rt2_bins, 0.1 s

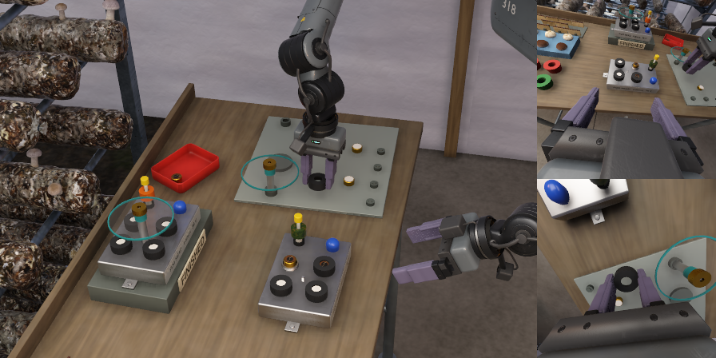R 301 -335 83, 4 0 -100, 76 -64 3, 39. L 277 11 162, 66 -56 -50, -64 -77 0, 94. Base. Camera 798 893 1111, -24 -75 -61, -94 33 -5

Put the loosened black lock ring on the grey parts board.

0 125 124 117 128 131 123 254 128 128 128 128 128 128 0 128 128 128
